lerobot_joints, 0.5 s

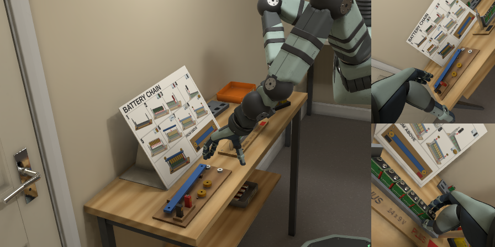R joints 114 -3 40 125 64 32 52, 421 -111 851, 2 -1 -100, 95 -31 2, 22, tips 12 21 104, 20 56 105, 5 56 105, -9 36 48. L joints 162 31 -42 117 -26 -14 -61, 411 419 995, 0 0 -100, -94 34 0, 81, tips 13 10 103, 18 -89 104, 3 -89 105, -11 -90 102. Torso joints 743. Base. Camera 204 1479 1623, 26 -86 -43, -97 -25 -7
{"right_j1.pos": 113.5, "right_j2.pos": -2.8, "right_j3.pos": 39.6, "right_j4.pos": 124.9, "right_j5.pos": 64.1, "right_j6.pos": 31.8, "right_j7.pos": 51.6, "right_grip.pos": 28, "right_thumb_x.pos": 12.2, "right_thumb_y.pos": 21.0, "right_thumb_z.pos": 104.2, "right_index_x.pos": 19.8, "right_index_y.pos": 55.6, "right_index_z.pos": 105.4, "right_middle_x.pos": 4.8, "right_middle_y.pos": 56.2, "right_middle_z.pos": 105.1, "right_ring_x.pos": -8.8, "right_ring_y.pos": 35.7, "right_ring_z.pos": 47.8, "left_j1.pos": 162.4, "left_j2.pos": 30.7, "left_j3.pos": -42.5, "left_j4.pos": 117.2, "left_j5.pos": -26.5, "left_j6.pos": -14.0, "left_j7.pos": -61.2, "left_grip.pos": 100, "left_thumb_x.pos": 12.6, "left_thumb_y.pos": 10.3, "left_thumb_z.pos": 103.3, "left_index_x.pos": 17.7, "left_index_y.pos": -89.0, "left_index_z.pos": 104.3, "left_middle_x.pos": 3.4, "left_middle_y.pos": -89.5, "left_middle_z.pos": 105.3, "left_ring_x.pos": -10.6, "left_ring_y.pos": -90.1, "left_ring_z.pos": 102.1, "t1.pos": 743.4, "forward.pos": 0.0, "left.pos": 0.0, "turn_left.pos": 0.0}

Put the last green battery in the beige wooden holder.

{"right_j1.pos": 121.3, "right_j2.pos": 7.6, "right_j3.pos": 39.2, "right_j4.pos": 123.3, "right_j5.pos": 58.0, "right_j6.pos": 27.1, "right_j7.pos": 35.9, "right_grip.pos": 35, "right_thumb_x.pos": 12.2, "right_thumb_y.pos": 19.0, "right_thumb_z.pos": 104.2, "right_index_x.pos": 19.9, "right_index_y.pos": 59.2, "right_index_z.pos": 105.4, "right_middle_x.pos": 5.6, "right_middle_y.pos": 58.9, "right_middle_z.pos": 105.1, "right_ring_x.pos": -8.8, "right_ring_y.pos": 34.0, "right_ring_z.pos": 54.9, "left_j1.pos": 162.3, "left_j2.pos": 30.6, "left_j3.pos": -42.3, "left_j4.pos": 117.2, "left_j5.pos": -26.4, "left_j6.pos": -13.9, "left_j7.pos": -61.1, "left_grip.pos": 100, "left_thumb_x.pos": 12.6, "left_thumb_y.pos": 10.3, "left_thumb_z.pos": 103.3, "left_index_x.pos": 17.8, "left_index_y.pos": -89.0, "left_index_z.pos": 104.3, "left_middle_x.pos": 3.4, "left_middle_y.pos": -89.5, "left_middle_z.pos": 105.3, "left_ring_x.pos": -10.6, "left_ring_y.pos": -90.1, "left_ring_z.pos": 102.1, "t1.pos": 743.4, "forward.pos": 0.0, "left.pos": 0.0, "turn_left.pos": 0.0}
